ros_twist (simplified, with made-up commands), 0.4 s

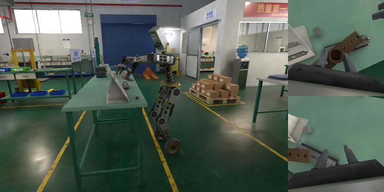R 541 -222 152, 51 24 -83, 42 -91 0, 50. L 479 1 140, 42 -36 -83, -65 -76 0, 46. Base. Camera 883 1827 424, -30 -92 -26, -95 31 -2

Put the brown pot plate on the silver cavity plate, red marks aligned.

right_twist: {linear: {x: -0.001, y: -0.002, z: 0.001}, angular: {x: 0.00, y: 0.00, z: 0.00}}
right_gripper: {position: 0.050}
left_twist: {linear: {x: 0.015, y: -0.183, z: -0.017}, angular: {x: 0.00, y: 0.01, z: -0.65}}
left_gripper: {position: 0.034}
cmd_vel: {linear: {x: 0.000, y: 0.000}, angular: {z: 0.000}}
